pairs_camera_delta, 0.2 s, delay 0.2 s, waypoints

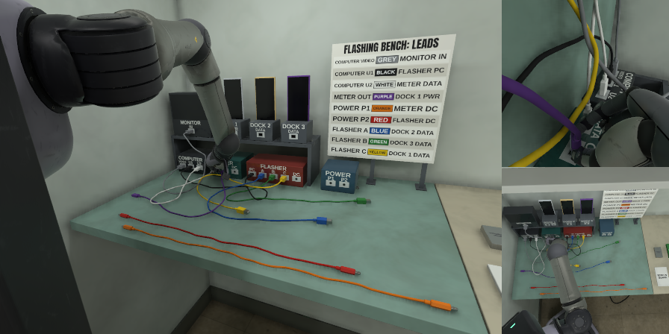R -100 14 985, 33 45 83, -91 -9 41, 0, tips 4 32 103, 16 50 105, 6 38 52, -8 36 47. Base. Camera 362, -5 -94 -33

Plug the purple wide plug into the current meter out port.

position x=+1 y=-2 z=+2 rotation rx=+0.1 ry=+0.1 rz=-0.1 thumb thumb_x=+15 thumb_y=+19 thumb_z=-6 index index_x=+0 index_y=-17 index_z=-6 middle middle_x=+0 middle_y=+0 middle_z=+0 ring ring_x=+0 ring_y=+0 ring_z=+0 | base forward=+0 left=+0 turn_left=+0.0
